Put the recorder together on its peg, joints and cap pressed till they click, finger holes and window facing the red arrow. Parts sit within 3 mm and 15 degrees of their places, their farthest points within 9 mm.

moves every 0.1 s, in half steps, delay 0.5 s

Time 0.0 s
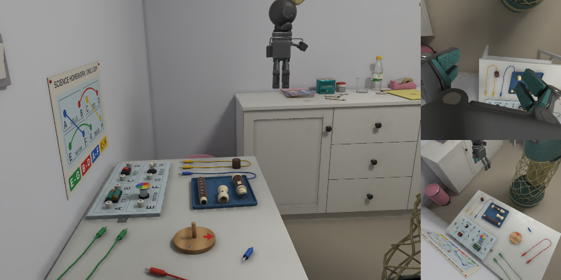C517 R553552548500600500482500402112e630402563

hold
B500500504
B500500514
B500500529
R498500496 B500500543
B500500554
R500500496 B500500562
B500500569
B500500573
R498500498 B500500573
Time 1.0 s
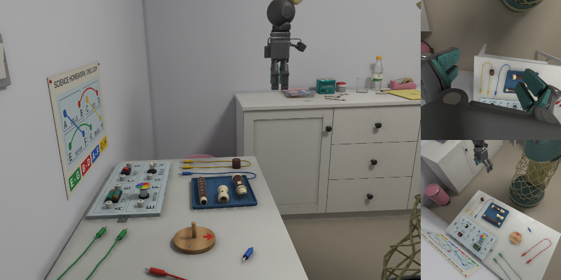C517 R549552539500600500488500401112e626402560

B500500571
B500500565
R502498501 B500500557
B500500546
B500500533
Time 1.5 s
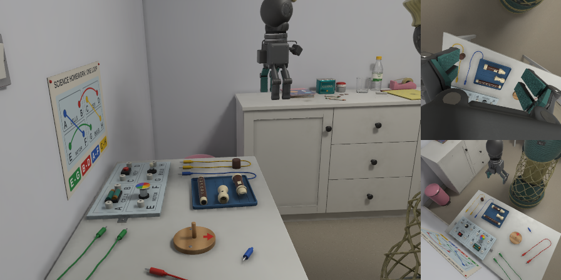C517 R539552495500600500516500401112e606402535

R501500503 B500500519
R500500504
hold
hold
hold
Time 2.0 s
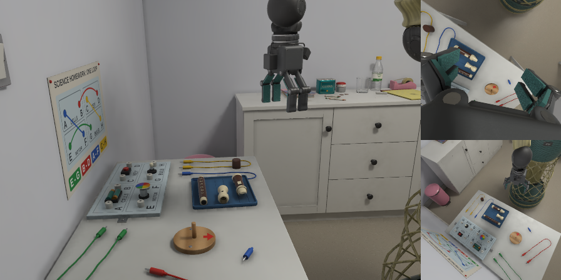C517 R539552464500600500535500406112e597402516

hold
R487512502502508501492
R474522506501516503485
R470528504503526504500
R470526504504534505493
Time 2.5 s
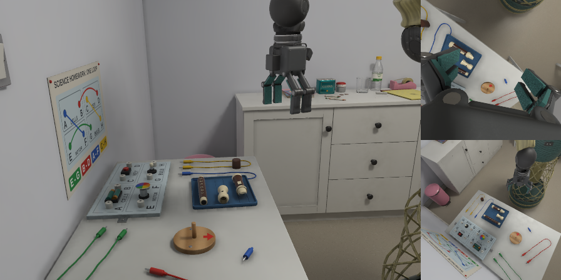C517 R539552462500600500536500407112e597402515

R473522503503536506500
R475522504503536506493
R473524508503538506500
R472524505503538506494
R473524503506536506500
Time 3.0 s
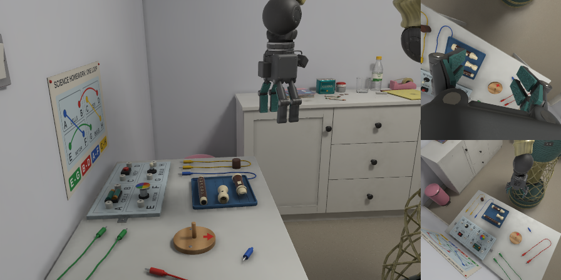C517 R534557464499600502521502402094e595404510

R475524504506536506493
R472522505503538506500
R474524506503538506493
R474524506503536506500
R474524506503536506494
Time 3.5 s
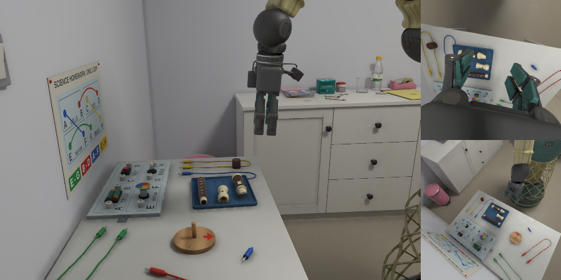C517 R526563465495600506486506401075e594408494

R475524504503536506500
R472524505506536506493e492532452
R472522505506538506500
R474524506503538506500
R475524504503536506500e488532464
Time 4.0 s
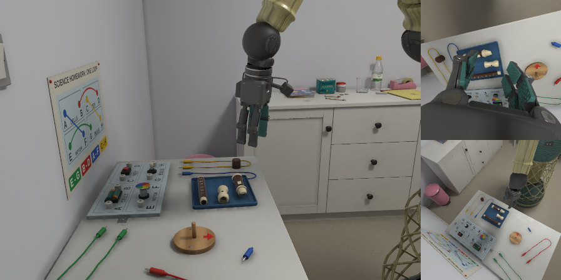C517 R518571467493599513449508415053e592416477

R475522504503536506500e478532477
R474524506503538506500e476530485
R476526507504536505497e474530490
R479528505504536505500e474532490
R479528505505536507500e474530493
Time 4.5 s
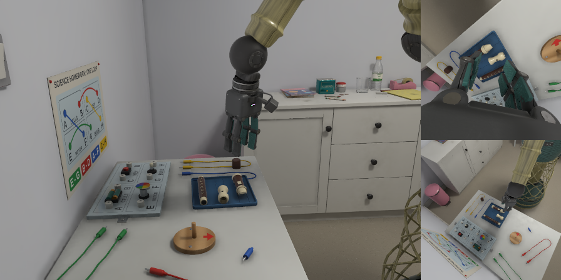C517 R511577468494598519422507438046e589426465

R482530504505538507500e474532493
R484530505503538506500e473532495
R485536506503536506500e473534495
R490542506504534505500e469536499
R494546503503522504500e470536500
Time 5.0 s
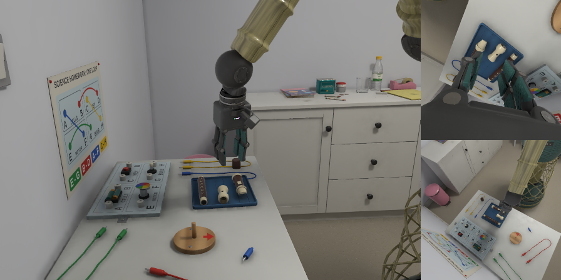C517 R504585470497597525405505469043e581434462

R495544504501510503500e477532496
R499528502499504502500e489520496
hold
hold
hold
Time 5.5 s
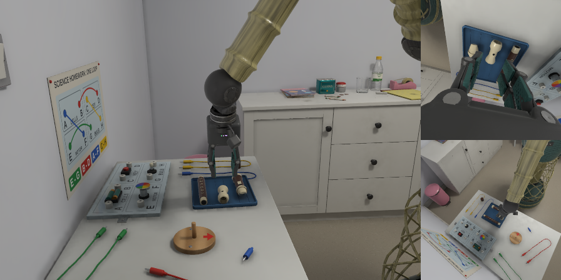C517 R501595472501596529400501500043e573444461

hold
hold
hold
hold
hold
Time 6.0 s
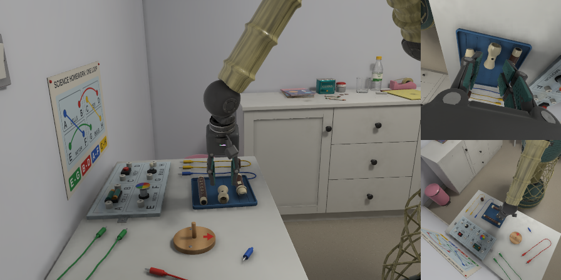C517 R500599472501596529400500502043e572446461

R500512500500500500497
R499528502
R498542504500500500496
R498546504
R501538503
R502526501
R500512500
hold
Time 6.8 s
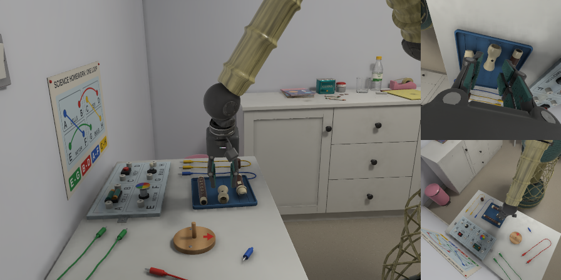C517 R500603472501596529400500502038e570450460

R500500500
hold
R501500498500500500463
hold
hold
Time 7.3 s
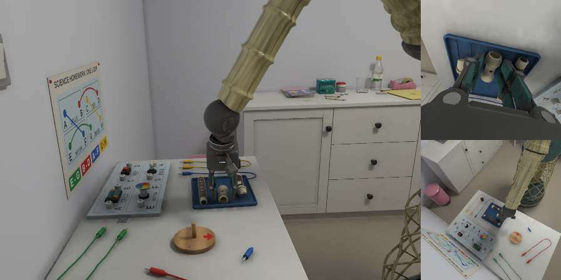C517 R500611472501596529400500502037e567455459

hold
R500494500
R500474500
R499452497499500502500
R498442492493508508500
R496444486487516516500
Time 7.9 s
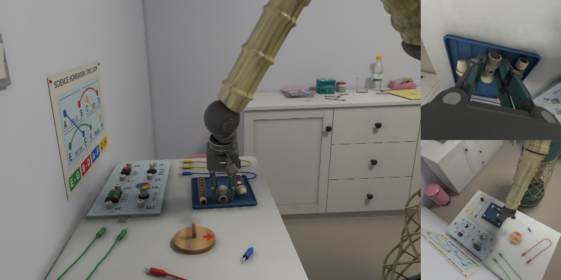C517 R500611472501596529400500502028e567455459

R495458484482520520500
R496472482479522522500
R495478479479522522500
R494480478480522523500
R495484477480524523500
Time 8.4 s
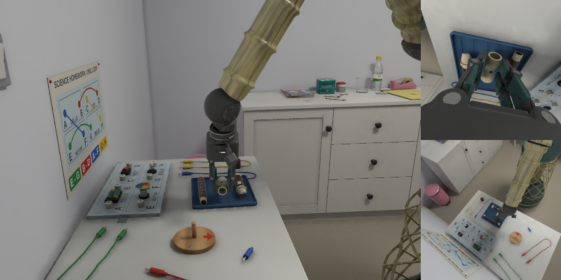C517 R500601471498597525400496506028e573445461

R494486474480524523500
R492488473480522523500
R492490473480522523500
R492492473479522522500
R493496471479522522500
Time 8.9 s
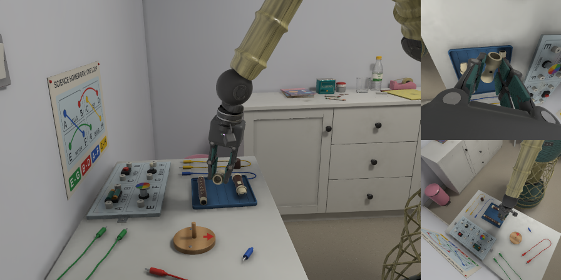C517 R498594466480598510407478529028e577436465

R493496471480522523500
R493496471480522523500
R493496471480522523500e496506495
R492498473481522522500
R493498471480522523500e485510507
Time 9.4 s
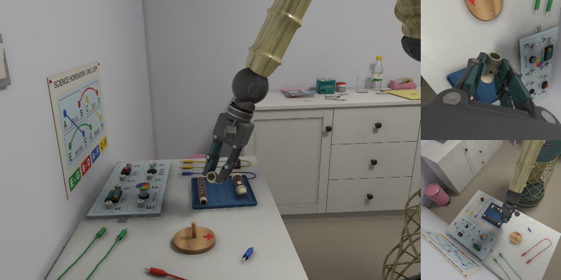C517 R496591458460592498422467553028e579433467

R493498471480522523500e474512522
R492496473480522523500e467514532
R492496473480522523500e467518527
R493496471480522523500e466524520
R493498471480520523500e459530525
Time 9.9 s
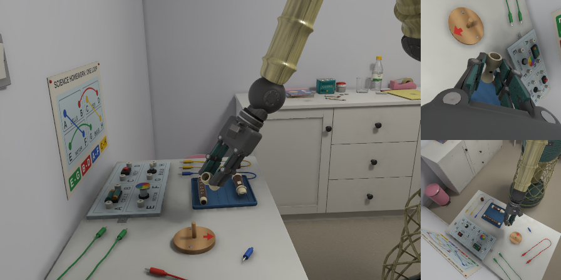C517 R494590450440580493443464574028e578435466

R492498473480522523500e465534515
R492498473479522522500e477538492
R494500469479522525500e474544488
R494500469479522525500e462550507
R494504474480522523500e466552500
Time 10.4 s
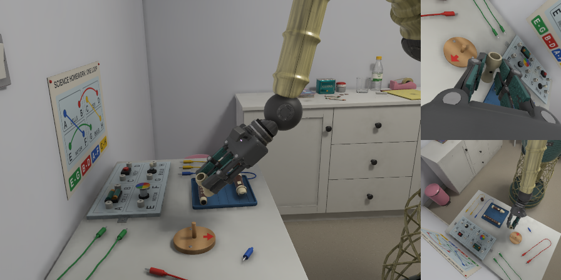C517 R492589442423563494469470590028e569441473

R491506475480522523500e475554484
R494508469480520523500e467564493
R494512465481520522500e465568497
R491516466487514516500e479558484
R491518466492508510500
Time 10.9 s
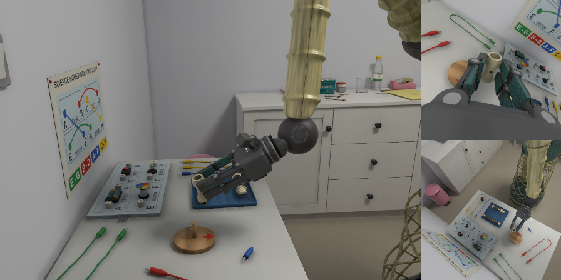C517 R490589435411546501492482598028e562450472

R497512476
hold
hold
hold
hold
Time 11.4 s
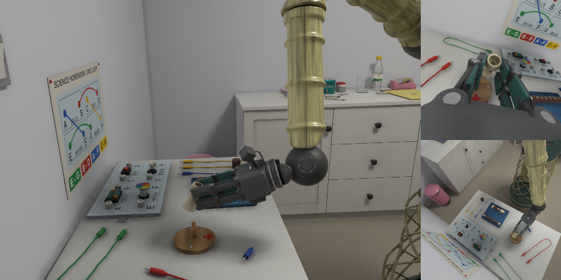C517 R487593427405529512513500599028e554468468

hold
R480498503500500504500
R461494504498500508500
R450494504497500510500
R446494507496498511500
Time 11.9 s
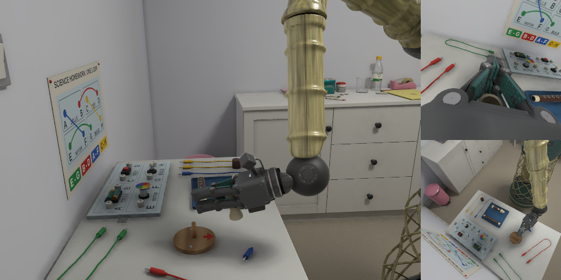C517 R487594425405528513514501599000e554469468

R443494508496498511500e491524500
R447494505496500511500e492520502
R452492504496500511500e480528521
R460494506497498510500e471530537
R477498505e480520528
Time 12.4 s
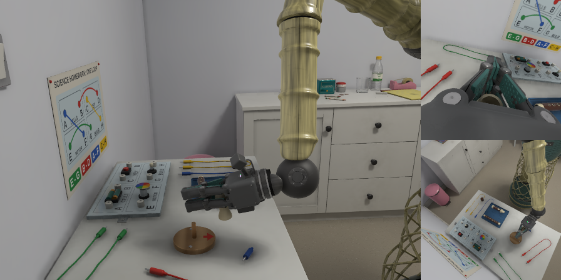C517 R478593425403523513514503599000e552472469

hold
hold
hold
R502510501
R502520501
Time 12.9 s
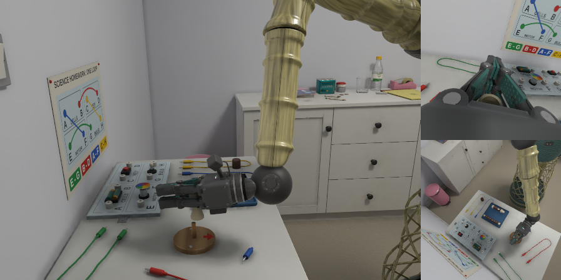C517 R465592427402514511512507599000e548478474

R502524501
R500526500
R500534500
R501542498
R501536498
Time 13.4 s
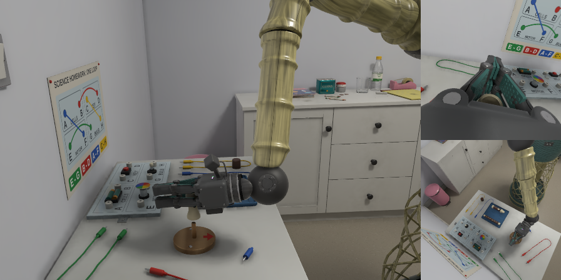C517 R465593427402514511512507599000e547480474

R503524499
R502510501
hold
hold
hold
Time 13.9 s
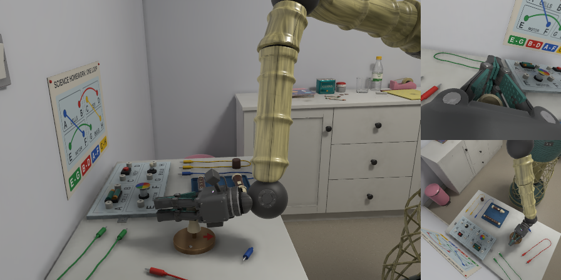C517 R465602427402514511512507599000e545488473

hold
hold
R503498499
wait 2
R503500499500502500540
R503500499500502500540
R503500499500500500540
R500498500500500500523e503496495
hold
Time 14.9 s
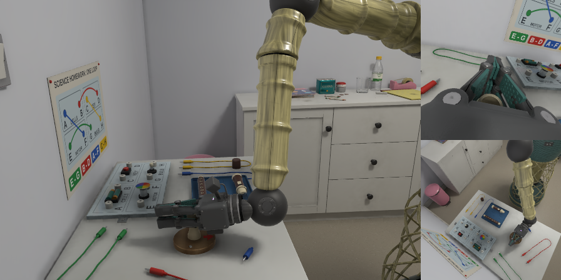C517 R465604427402514511512507599000e545490473

hold
R503502499
R516502500500500496500
R534504496502500492500
R549504495503500490500
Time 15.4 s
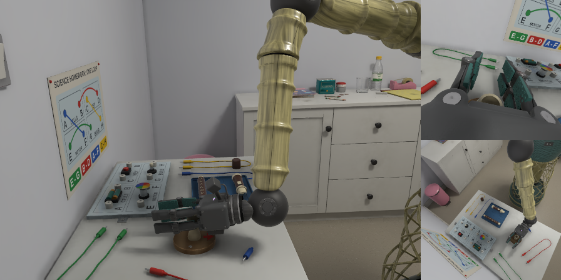C517 R465604427402513511512507599048e545490472

R557506492504500489500
R558508493505500487500e510480490
R558510493504500489500
R549506493503500490500
R537504495502502492500
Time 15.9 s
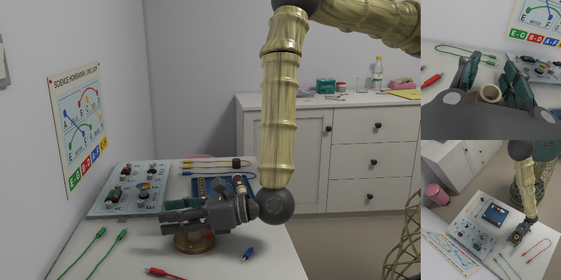C517 R472605426402518512513506599048e546487472

R519502499
R505502498501500498500
hold
R500500500
R502500501500502500497
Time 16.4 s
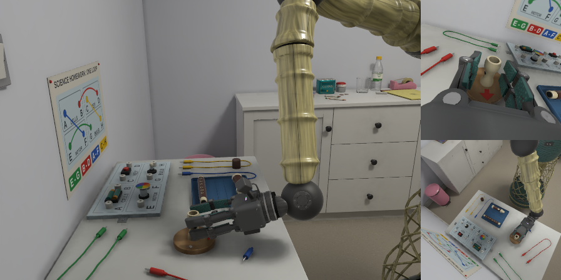C517 R486607425405527513513501599048e548483470

R501500498500508500500
R499500497500516500496
R497502494500526500500
R497502494500536500500
R497502494500538500500e504536477
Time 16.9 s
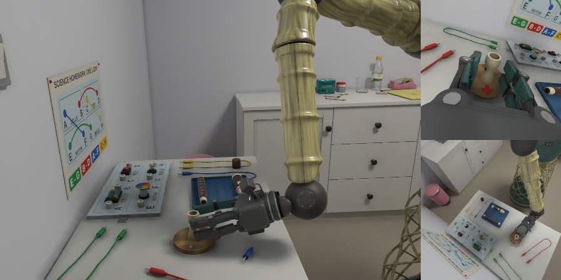C517 R487607425405528513514501599048e548483470

R496502495500538500497
R496500495500538500500
R496502495500538500500
R496502495500538500500
R496500495500536500500
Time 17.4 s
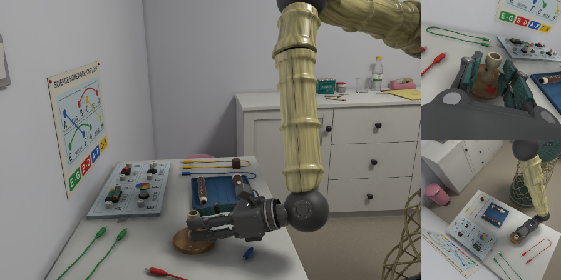C517 R486608424410528534536501593044e548488467

R497500496500528500500
R498498499500520500497
R500498500500510500497
hold
hold
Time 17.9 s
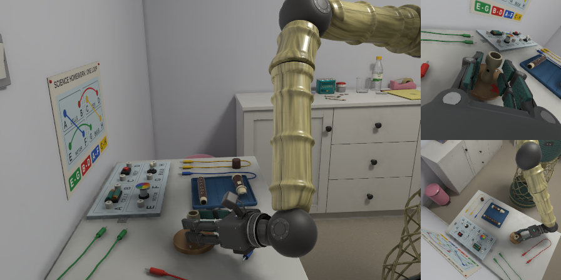C517 R485608423428529564567501574041e549499462

R500500500
hold
hold
hold
R500500500502500501487
hold
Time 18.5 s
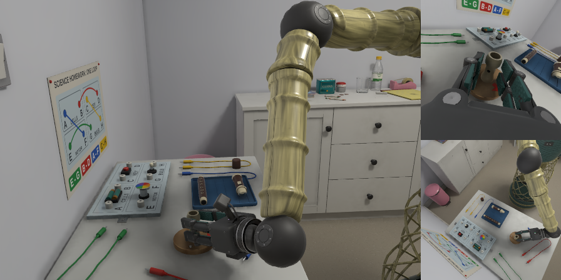C517 R484608422437529572575500566038e549505460

R501500498500500500500
hold
R500500500500496500500
R502500501500490500496
R503500504500480500500
R503500504500472500500
R504498505500466500500e499456511
